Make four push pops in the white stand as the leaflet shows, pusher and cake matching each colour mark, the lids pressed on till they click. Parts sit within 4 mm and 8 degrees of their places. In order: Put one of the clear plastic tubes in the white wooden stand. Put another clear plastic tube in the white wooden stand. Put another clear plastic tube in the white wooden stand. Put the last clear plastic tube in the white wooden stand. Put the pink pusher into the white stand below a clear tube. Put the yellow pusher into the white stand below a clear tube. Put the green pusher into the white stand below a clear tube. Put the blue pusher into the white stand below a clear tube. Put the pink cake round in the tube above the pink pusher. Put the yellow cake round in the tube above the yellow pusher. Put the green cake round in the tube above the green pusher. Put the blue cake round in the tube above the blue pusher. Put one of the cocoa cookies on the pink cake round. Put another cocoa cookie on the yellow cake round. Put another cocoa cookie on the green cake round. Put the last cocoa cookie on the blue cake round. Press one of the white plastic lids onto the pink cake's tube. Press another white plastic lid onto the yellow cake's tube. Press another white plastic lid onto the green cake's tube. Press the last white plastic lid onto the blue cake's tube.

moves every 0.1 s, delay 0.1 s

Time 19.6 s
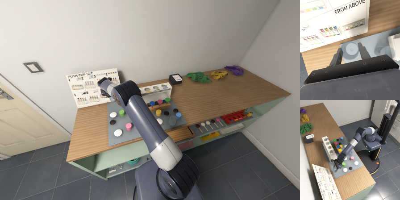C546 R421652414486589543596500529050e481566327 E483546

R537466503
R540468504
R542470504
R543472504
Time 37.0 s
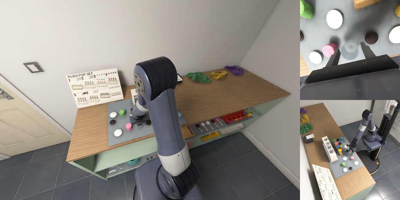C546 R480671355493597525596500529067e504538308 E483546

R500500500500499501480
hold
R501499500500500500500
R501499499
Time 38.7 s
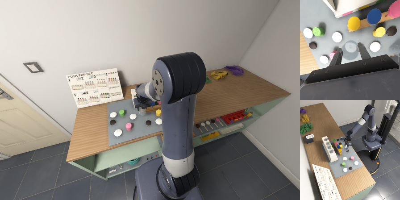C546 R488643374492597525595501530051e517532299 E483546

R517470537
R517472537
R518473538
R519475539
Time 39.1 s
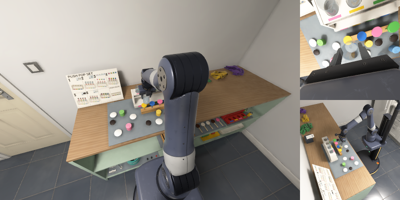C546 R496631391492597524595500530051e519533304 E483546

R518476539
R519478540
R519481541
R520484543
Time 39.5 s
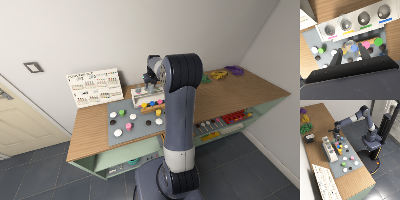C546 R504621409492597524595501530051e521538315 E483546

R520489544
R520499543
R518510539
R513522528
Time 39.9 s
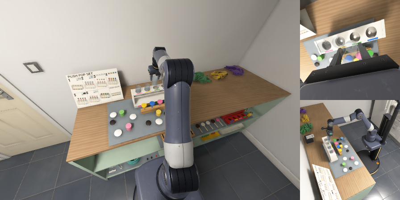C546 R512621428492597524595501530051e524550330 E483546

R507528515
R503524505
R501517500
R500509498
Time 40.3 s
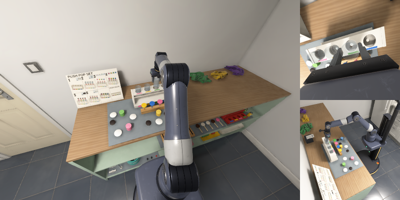C546 R514632432492597525595500530051e524554335 E483546

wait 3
R500499499
hold
R500499498
hold
R500499498
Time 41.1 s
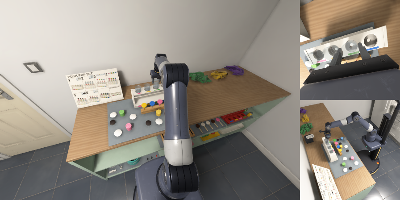C546 R514632432492597525596500530051e524554335 E483546

hold
R500499499
hold
R500500499
R501502499
R501504499
R501504499
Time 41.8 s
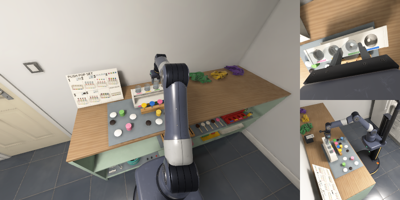C546 R514633432492597525595500530051e524555335 E483546

R500504499
R500504499
R500504499
R501504499
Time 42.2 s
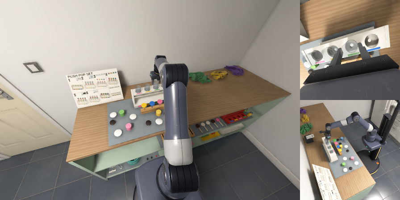C546 R514636432492597525596500530051e524555336 E483546

R501504498
R501504498
R500503499
R500504499
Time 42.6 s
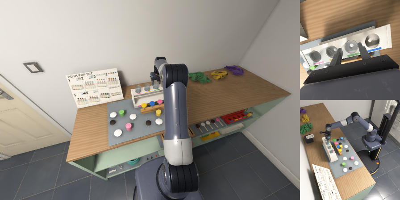C546 R514638432492597525595500530051e524556336 E483546

R500504499
R501504499
R501504499
R501505499
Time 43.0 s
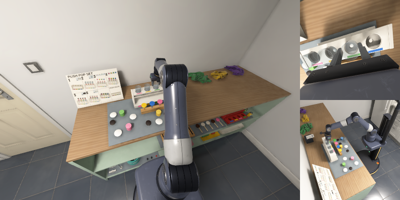C546 R514640432492597525595500530051e524556337 E483546

R500503499500500500514
hold
hold
R501499499
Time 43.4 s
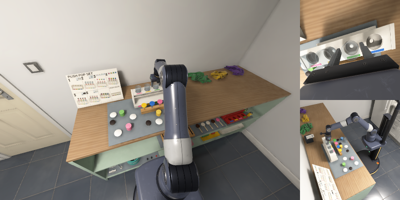C546 R514641432492597524595500530065e524557337 E483546

hold
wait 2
R501487497
R503476493
R510478477
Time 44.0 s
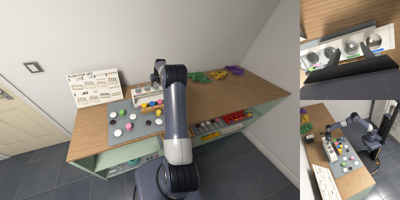C546 R514638431492597525595500530065e524554335 E483546

R518487460
R523496451
R524502450
R523507450
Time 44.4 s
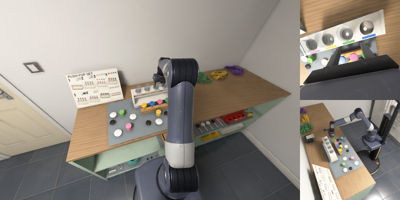C546 R522634414492596525595500530065e528541320 E483546

R523509451
R523512451
R523513451
R522515453
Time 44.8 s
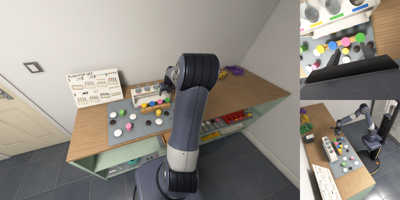C546 R532638393492596525595500530065e532534306 E483546

R522518454
R521522455
R520525457
R516528465
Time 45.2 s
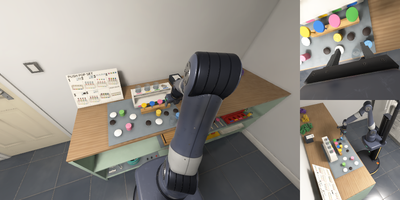C546 R541647373492596525595501530065e535531298 E483546

R512530473
R507526485
R503519496
R501511500500500499500
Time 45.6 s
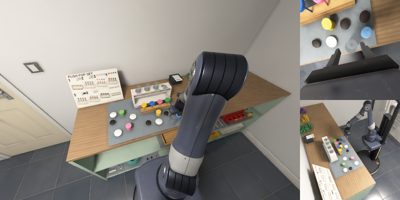C546 R545658363492597525595501530065e538533303 E483546

R500503500
hold
hold
hold
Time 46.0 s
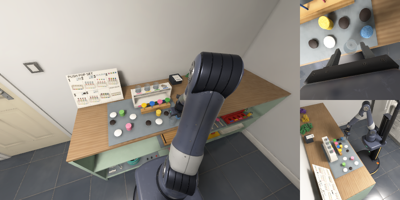C546 R545660363492597525595500530065e538533304 E483546

hold
R500500500
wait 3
R500507500
R499514499
R499519499
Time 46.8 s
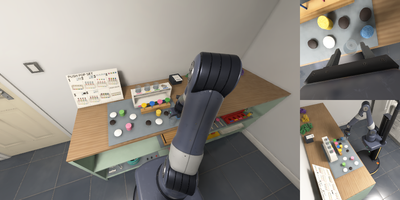C546 R545663363492597525596500530065e538534306 E483546

R500519499
R500516500
R500513500
hold
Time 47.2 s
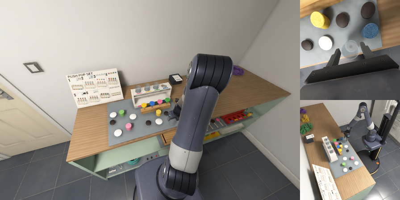C546 R545671363492597525595500530065e540538313 E483546

R500501499
hold
R500500499500500500482
hold
hold
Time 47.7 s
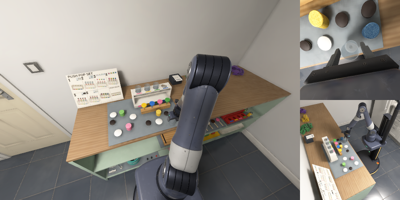C546 R545671363492597525595500530060e540538313 E483546

hold
hold
hold
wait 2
R500488501
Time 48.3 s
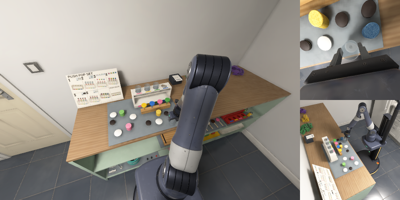C546 R545671363492597525595500530050e540538313 E483546

R500475505
R498466515
R496462526
R494462534
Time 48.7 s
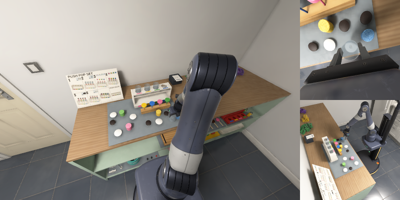C546 R544658370493597525595500530050e537534305 E483546

R494465538
R494467541
R493470541
R493472543
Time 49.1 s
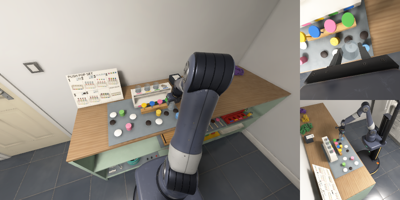C546 R541643388493597524595500530050e535534307 E483546

R493474544
R493475544
R493476544
R492478546
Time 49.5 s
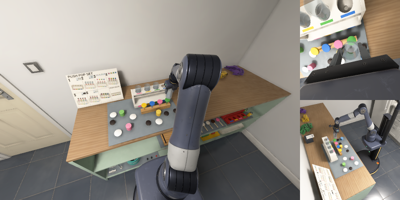C546 R538632407493597524595500530050e534539317 E483546

R492480547
R493483548
R493488548
R494500541
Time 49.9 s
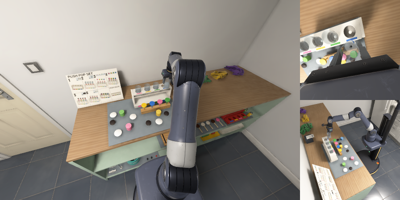C546 R535626428493597524596500530050e533551332 E483546

R495510532
R497515518
R499514505
R500508500
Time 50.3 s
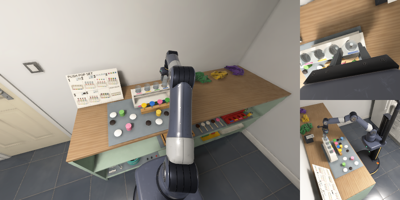C546 R533631438493597525596500530050e533560339 E483546

hold
hold
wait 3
R500499498
hold
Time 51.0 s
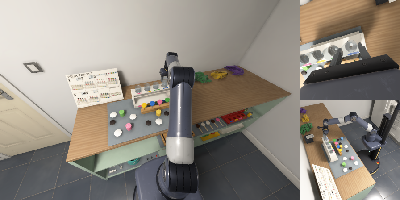C546 R533632438493597525596500530050e533560340 E483546

R500498498
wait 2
R501499499
R501500499
R500502499
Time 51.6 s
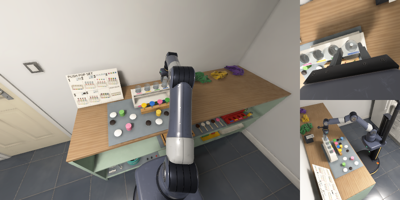C546 R533632437493597525596500530050e533560340 E483546

R500504499
R500505499
R500504498
R500504498
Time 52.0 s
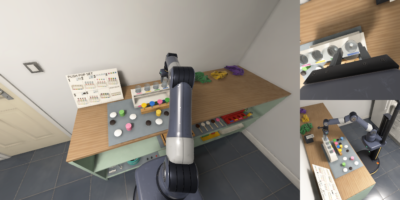C546 R533634438493597525596500530050e533560340 E483546

R500504499
R500505499
R500504499
R501504499
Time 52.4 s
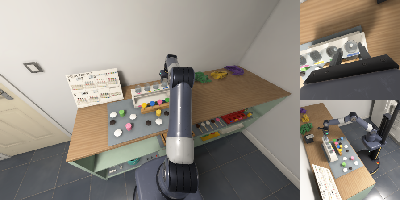C546 R533637437493597525596500530050e533561340 E483546

R501504499
R500504499
R500504499
R500504499
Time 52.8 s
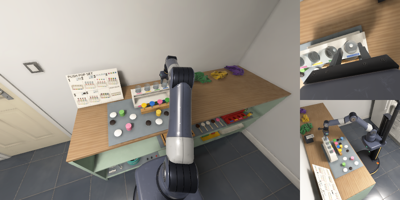C546 R533639437493597525596500530050e533561341 E483546

R500504499
R500504499
R500503499500500501514
hold
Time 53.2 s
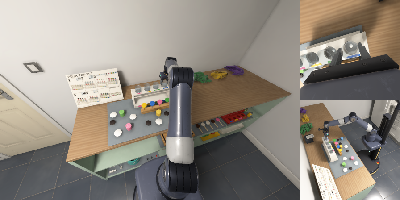C546 R533641438492597525595500530050e533562341 E483546

hold
hold
hold
hold
R501489498
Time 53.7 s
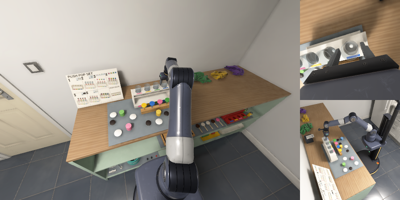C546 R533641438492597525596501530064e533562341 E483546

R500477496
R497469486
R492472473500500500495
R489484462
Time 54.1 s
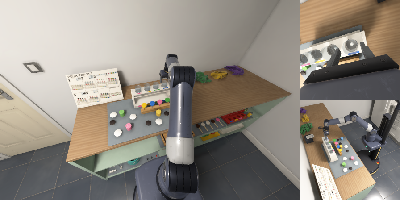C546 R532632433492597525596501530064e532554334 E483546

R487501456
R487513455
R487520457
R488527461
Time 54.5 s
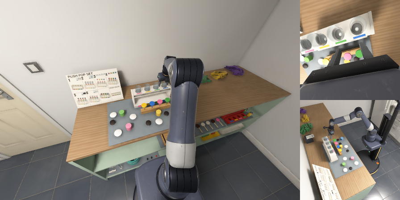C546 R526633415492596525596500530059e529542321 E483546

R490532466
R493534475
R496532484
R499525493
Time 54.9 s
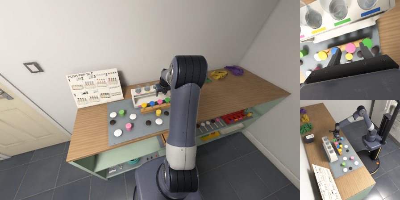C546 R522647402492596525596500530059e528541319 E483546

R500518497
R500509499
hold
hold
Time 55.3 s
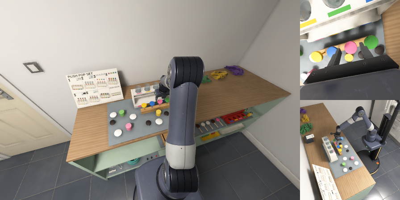C546 R522654401492597525595500530059e528543322 E483546

R501506499
R501512499
R500513500
R500509499
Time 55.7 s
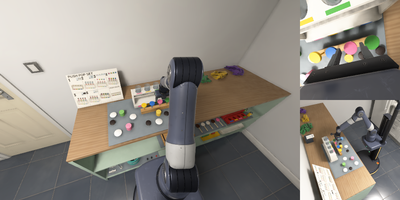C546 R522657401492597525595501530059e528544324 E483546

R500505499
hold
hold
R501499499500500499482
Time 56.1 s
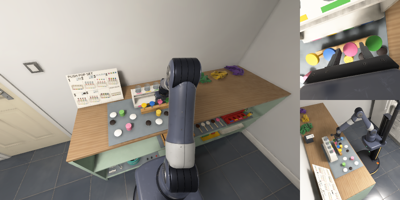C546 R522660401492597525595501530059e528545325 E483546

hold
hold
hold
hold
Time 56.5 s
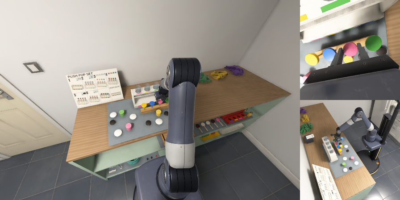C546 R522659401493597525595500530045e527545325 E483546

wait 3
R500488499
R500474499
R500464499
R497459500
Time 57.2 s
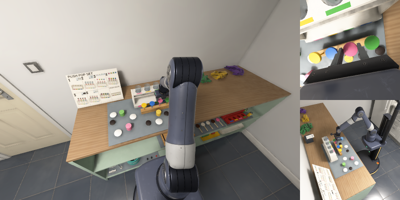C546 R522652401493597525595500530045e527541320 E483546

R488456504
R479453508
R472456510
R467459512500500501500
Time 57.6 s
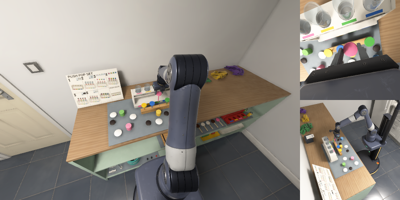C546 R516633404493597525596499530045e525537314 E483546

R463462514
R462465515
R460467515
R459470515
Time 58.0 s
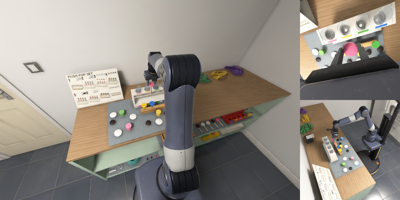C546 R499617411492597525596500529045e519539316 E483546

R457474516
R458481516
R466499514
R477519509
